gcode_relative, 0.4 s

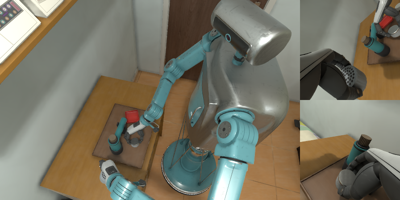R 409 126 107, -2 37 -93, 98 19 6, 39, tips 15 18 124, 21 72 125, 4 72 125. L 477 348 258, 30 7 -95, -57 81 -12, 49, tips 14 -15 124, 21 -78 125, 4 -79 125. Base. Camera 274 527 1107, 7 -57 -82, -99 -12 0

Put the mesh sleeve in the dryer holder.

T1 G91 G1 X-9.1 Y-1.8 Z-54.5 A-0.3 B0.5 C0.8 S23.7
T2 G91 G1 X0.0 Y0.0 Z0.0 A0.0 B0.0 C0.0 S33.9
